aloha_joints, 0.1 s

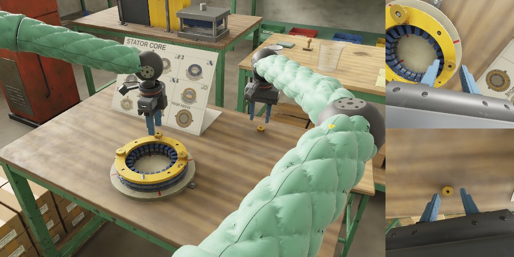R joints 93 20 -102 57 -82 82 -147, 1026 -129 62, 0 0 -100, -6 100 0, 44. L joints 111 37 -118 104 102 -71 159, 775 148 104, -1 0 -100, 99 14 -1, 44. Torso joints 630. Base. Camera 49 -356 677, 74 38 -56, 43 -90 -3
[1.933, 0.654, -2.067, 1.820, 1.788, -1.242, 2.773, 0.40, 1.618, 0.346, -1.781, 0.992, -1.431, 1.426, -2.565, 0.40, 0.630, 0.000, 0.000, 0.000]

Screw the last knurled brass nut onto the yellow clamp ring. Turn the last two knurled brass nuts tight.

[1.930, 0.644, -2.068, 1.816, 1.786, -1.230, 2.882, 0.40, 1.608, 0.342, -1.785, 0.965, -1.437, 1.413, -2.560, 0.40, 0.631, 0.000, 0.000, 0.000]
